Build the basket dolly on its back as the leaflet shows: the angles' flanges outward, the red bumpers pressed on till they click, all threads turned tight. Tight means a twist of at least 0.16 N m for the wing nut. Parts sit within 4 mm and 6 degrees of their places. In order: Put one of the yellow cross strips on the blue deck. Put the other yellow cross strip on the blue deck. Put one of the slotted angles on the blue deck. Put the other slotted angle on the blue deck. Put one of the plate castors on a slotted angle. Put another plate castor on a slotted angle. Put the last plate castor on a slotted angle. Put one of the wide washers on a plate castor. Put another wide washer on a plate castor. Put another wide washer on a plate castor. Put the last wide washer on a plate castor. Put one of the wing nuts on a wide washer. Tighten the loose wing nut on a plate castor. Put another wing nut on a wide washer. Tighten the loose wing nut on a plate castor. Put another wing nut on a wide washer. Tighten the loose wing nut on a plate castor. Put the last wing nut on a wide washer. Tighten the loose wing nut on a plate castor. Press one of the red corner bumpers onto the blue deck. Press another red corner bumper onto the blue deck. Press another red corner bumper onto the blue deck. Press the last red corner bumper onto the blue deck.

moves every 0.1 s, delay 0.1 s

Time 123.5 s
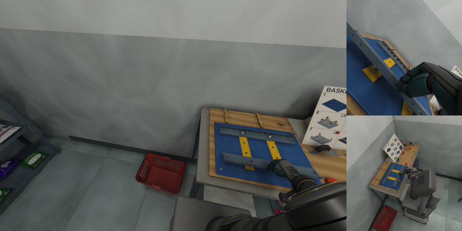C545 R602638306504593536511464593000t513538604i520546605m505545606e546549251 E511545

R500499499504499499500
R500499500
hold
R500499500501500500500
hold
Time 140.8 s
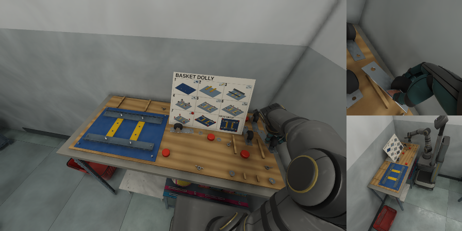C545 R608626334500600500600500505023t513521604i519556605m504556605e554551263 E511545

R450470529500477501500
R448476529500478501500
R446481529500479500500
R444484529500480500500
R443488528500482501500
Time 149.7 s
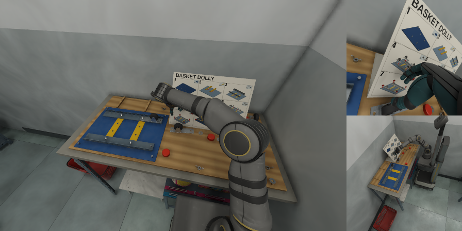C545 R505621375491599508576501565043t512512604i520567605m505567605e539565293 E511545

R575502482500522500500
R575502482500521500500
R574503482501520500500
R574504482501519500500
R573505483501519500500
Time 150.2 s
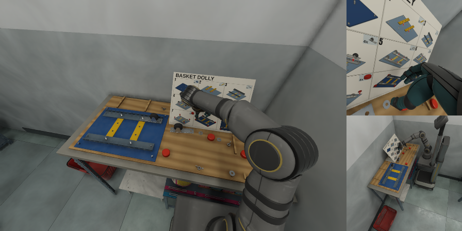C545 R539622367494599512593501536043t512512604i520567605m505567605e547556281 E511545

R573505484501518500500e512495486
R573506485501518500500
R574507485500517500500
R573508485500517500500
R573509485501517499500
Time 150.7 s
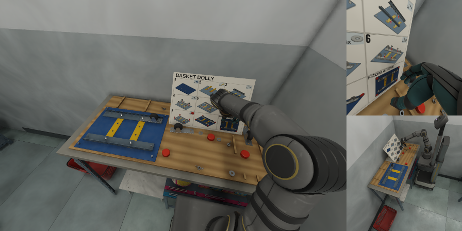C545 R571625360497599515600501509043t512512604i520567605m505567605e552554274 E511545

R569511487501517499500
R563513488501516499500
R548515491501514499500
R530518495501510499500
R514516498500506500500
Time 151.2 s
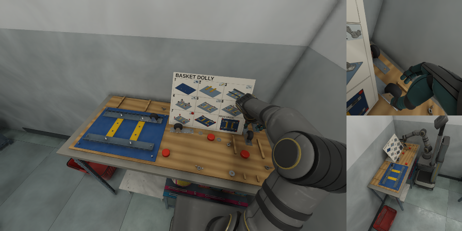C545 R599631355502599516599500485043t512512604i520567605m505567605e558556276 E511545

hold
R501503500500501500500
hold
R500500500
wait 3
R500500500
hold
hold
R501495494
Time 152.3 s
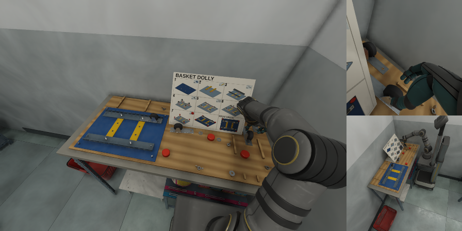C545 R601634355503599516598500481043t512512604i520567605m505567605e560558278 E511545

R503490488
R504487484
R505487484
R503492490
R502496495
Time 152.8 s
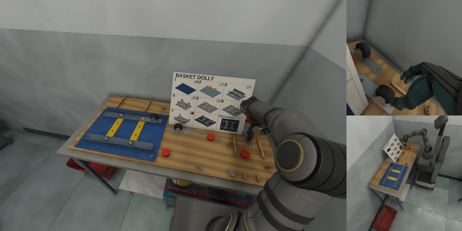C545 R602630350503599517598500481043t512512604i520567605m505567605e558555273 E511545

hold
hold
R498504511
R495509519500501499500
R495517519e512512518
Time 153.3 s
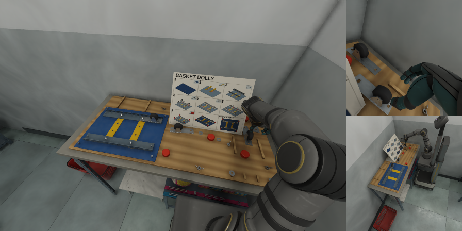C545 R602630350503599516598500481043t512512604i520567605m505567605e558555273 E511545

R498523512
R500528504
R500531501
R500528500
R500522500
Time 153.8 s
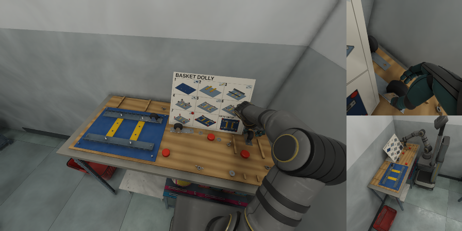C545 R601641354504599516598499480043t512512604i520567605m505567605e562559280 E511545

R501513500
hold
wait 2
Rt500502500i500497500m500498500
Rt500505500i500495500m500495500
Ri500495500
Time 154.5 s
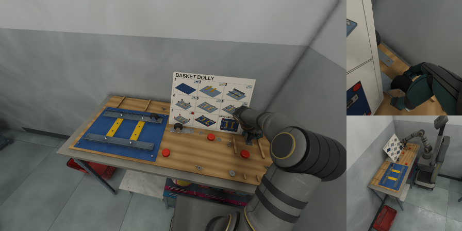C545 R601646354504599516598500480042t512512604i520566605m505567605e563561282 E511545

Rt500504500i500495500m500495500
Rt500504500i500495500m500495500
Rt500504500i500495500m500495500
Rt500504500i500495500m500495500
Rt500504500i500495500m500495500
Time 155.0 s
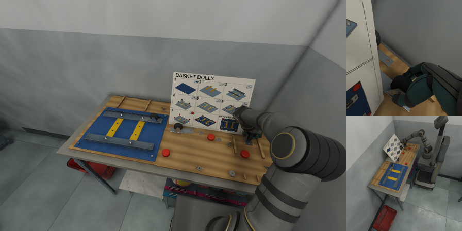C545 R601646354504599516598500480028t513518605i520559605m505559605e563561282 E511545

Rt500504499i500498499m500498499
Rt501515496i499494498m500495498
R500500500t502525492i498489497m499491496
Rt503527490i498487496m499489495
Ri498486496m499487495
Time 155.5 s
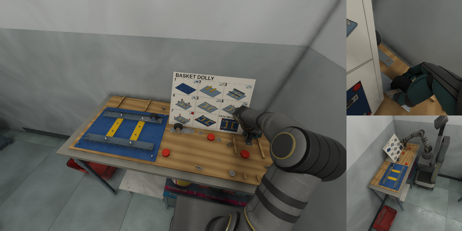C545 R601646354504599516598500480023t512521604i520557605m505557605e563561282 E511545

Rt503526491
hold
hold
hold
R500492500
R500482500
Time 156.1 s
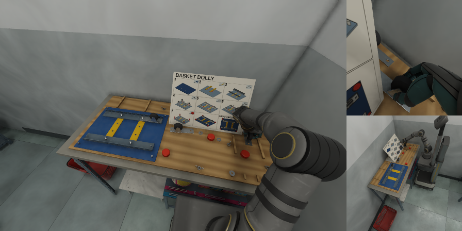C545 R601646354504599516598500480023t512521604i519556605m505556605e563561282 E511545

R500464500
R501449501
R501438501
R500434501500499500500
R499433502
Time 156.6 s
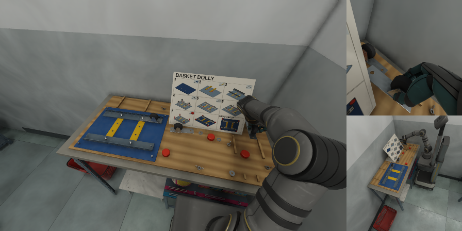C545 R601630355504599517598500480023t512521604i519556605m505556605e560557277 E511545

R497433503500498500500
R495433504
R493433503500498500500
R490434503500497500500
R485436503500496500500e500501504
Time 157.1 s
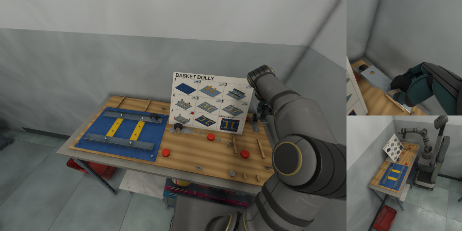C545 R599599356503599517598500483023t512521604i519556605m505556605e556554273 E511545

R478438503500495500500
R471442502500494500500
R462448501500491500500
R454455500500490500500
R446466499500488500500
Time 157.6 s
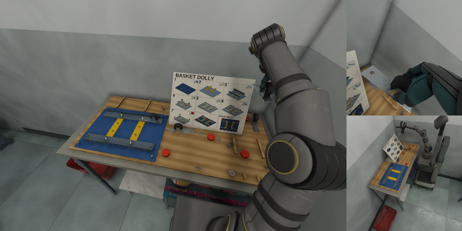C545 R588572357502599517600500491023t512521604i519556605m505556605e554555276 E511545

R440477497500487501500
R437488495500485500500
R436496494500485500500
R435504494500484500500t502526490
R436510493500484501500
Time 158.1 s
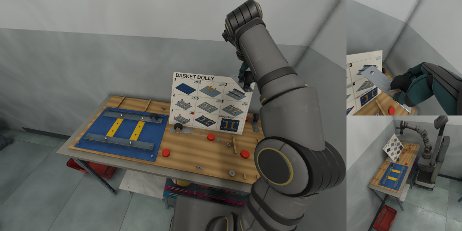C545 R561563356499599517599499512023t512521604i519556605m505556605e547553273 E511545

R437515493500483501500
R439518492500483501500
R440522492500482500500
R440524492500482500500
R442527492500482500500
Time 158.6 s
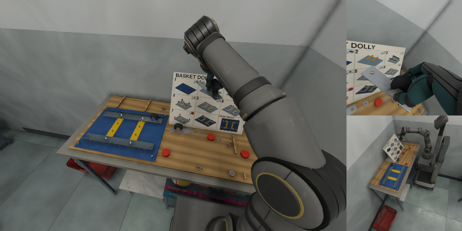C545 R532570352494599516593499538023t512521604i519556605m505556605e541550265 E511545

R442529492500482501500
R444532492499482501500
R445533492499482501500
R447535492500481501500
R448536492500481501500
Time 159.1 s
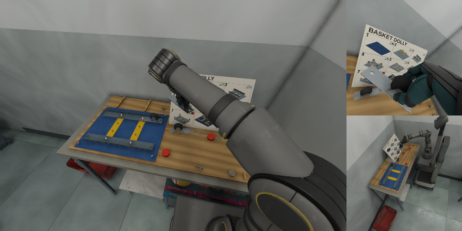C545 R506583349490599513578500562023t512521604i519556605m505556605e539550262 E511545

R449538492500480501500e499503513
R450540492500480501500
R453543493500480501500
R454545492500480500500
R456547493500480500500
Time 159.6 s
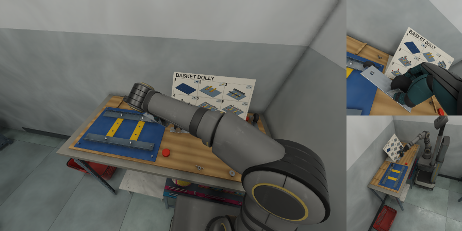C545 R482601345486599509556500583023t512521604i519556605m505556605e538551268 E511545

R459549494500480501500
R465553495500480501500
R472555495500481501500
R482550497500485501500
R491541499500490501500
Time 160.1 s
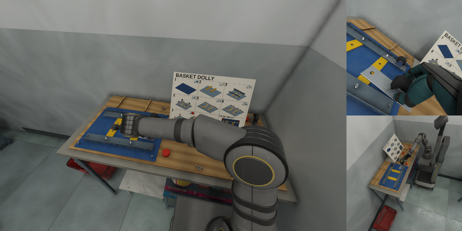C545 R464625342484599505528500596023t512521604i519556605m505556605e534556279 E511545

R499525500500495500500e499507512
Re501503507
R502502501
hold
hold
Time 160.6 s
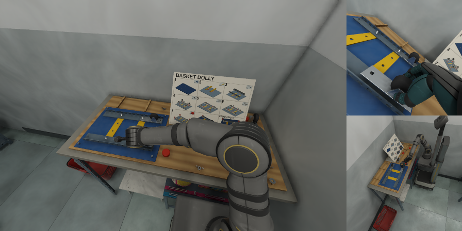C545 R462636341484599503519500598023t512521604i519556605m505556605e533559284 E511545

hold
hold
R502498500t502525491
hold
R502498500
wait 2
R501499500500500501500
R501500501500499503500
R501501501500499504500
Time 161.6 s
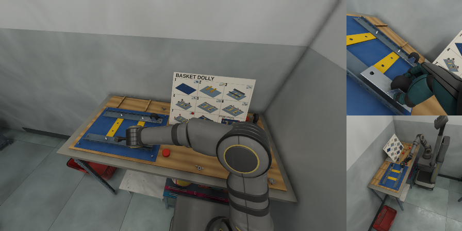C545 R462636341483599503519500598023t512521604i519556605m505556605e533559284 E511545

R502501501500499505500
R502502501500499504500
R501503501500499503500
R501504501
R501503502500500501500
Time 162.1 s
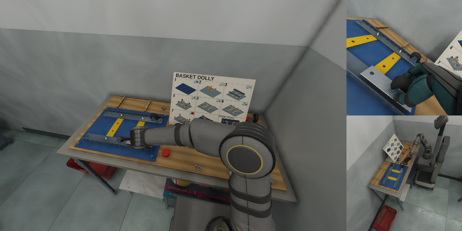C545 R462638342478597503517501598023t512521604i519556605m505556605e535558283 E511545

R501502501
R500501500
R500501498
R501501498
R503501499
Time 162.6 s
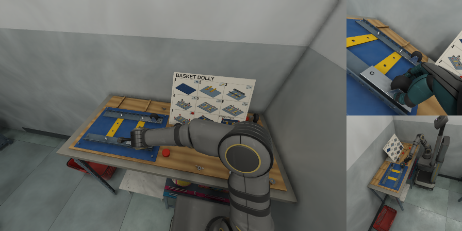C545 R462639342477597503517501598023t512521604i519556605m505556605e534559284 E511545

R503501500
R502502500
R501502500
R501502501
R501503502
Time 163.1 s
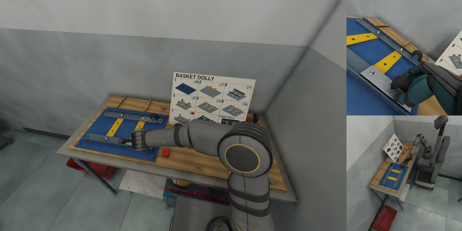C545 R462640342477597503517501598023t512521604i519556605m505556605e534559284 E511545

R501505501
R501506500
R502505499
hold
hold
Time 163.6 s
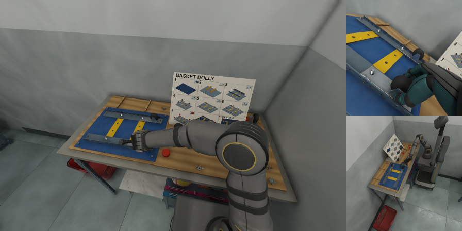C545 R462643342477597503517501598023t512521604i519556605m505556605e533560285 E511545

hold
Rt501519494i500489496m500490496
Rt500507499i500496499m500497499
Rt500499500i500501500m500501500
Ri499502500
Rt500499500i499502500m500502500
Rt500498500i499502500m500502500
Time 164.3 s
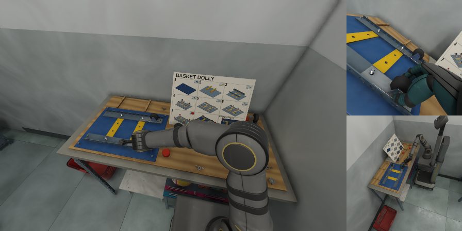C545 R462643342477597503517501598027t512519604i519558605m505558605e533560285 E511545

Rt500495500i500505500m500506500
Rt501491500i501508500m500508500
Rt501490500m500506500
Rt501491500
hold
Rt500501500
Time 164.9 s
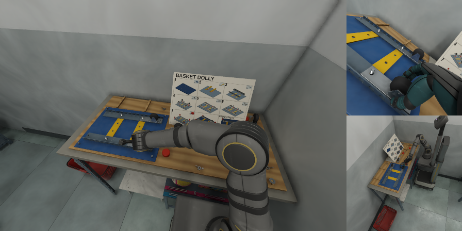C545 R462642342477597503517501598044t513510604i520566605m505566605e533560285 E511545

Rt500503500
hold
R501497501t500502500
R501486501
R502473501
R506466502502499497500
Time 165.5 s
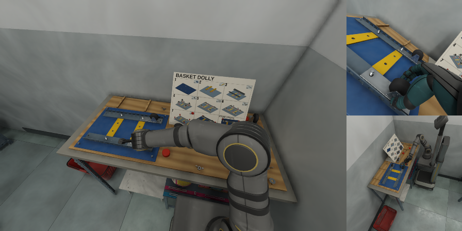C545 R462640342477597503517501598043t513511604i520567605m505566605e534559285 E511545

R512467505503497493500
R528475514504497490500
R544485523504497490500
R558494531503497491500
R563499536503497492500
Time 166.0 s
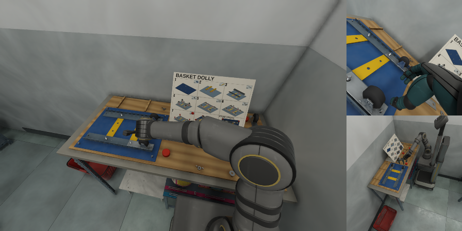C545 R473629348488599507513495599043t513511604i520567605m505566605e537555278 E511545

R565501538503498493500e518498495
R563500539503498494500
R556501537502499495500
R544503533502499495500
R528511523502499496500
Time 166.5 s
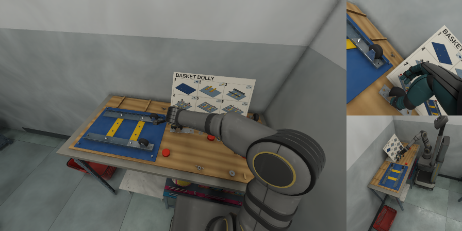C545 R500629364498599510509490599042t513511604i520567605m505566605e545554275 E511545

R514516513
R505514504
R502507501
hold
hold
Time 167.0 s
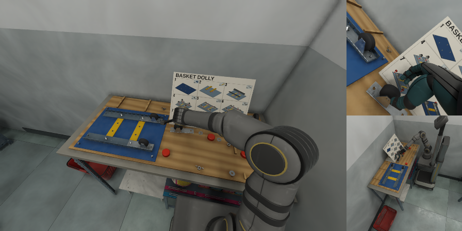C545 R506634369500599512508488599042t513511604i520567605m505566605e547556279 E511545

R500509500
R500518500
R501526500
R501526500
R501522500
R500516500
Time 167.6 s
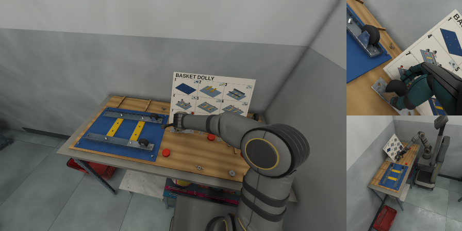C545 R506642369501599512508488599042t513511604i520567605m505566605e546558283 E511545

hold
R501503500
hold
hold
R501500500t500505500i500495500m500495500
hold
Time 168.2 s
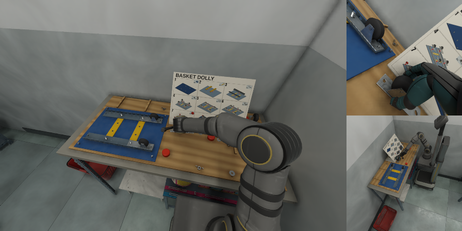C545 R505646369500599512508488599042t513511604i520567605m505566605e546559285 E511545

Rt500505500i500495500m500495500
Rt500504500i500495500m500495500
Rt499504500i500495500m500495500
Rt499504500i500495500m500495500
Rt500504500i500494500m500495500
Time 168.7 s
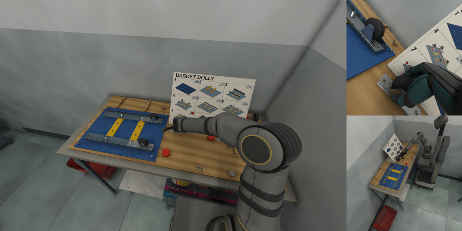C545 R505646369500599512508488599028t513518604i520559605m505559605e546559285 E511545

Rt500500499i500499500m500499500
Rt501510498i500495499m500496498
Rt502521494i499491497m500491496
Rt503528491i498487496m500488495
hold
Ri498486496m499487495
hold
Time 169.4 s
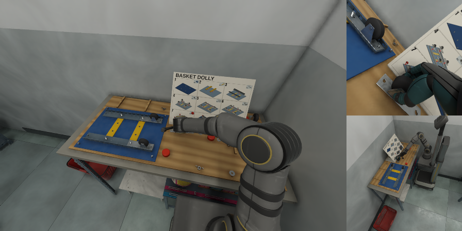C545 R505646369500599512508488599023t513521604i520556605m506556605e546559285 E511545

hold
hold
R501494500
R501488499
R501483494500502500500
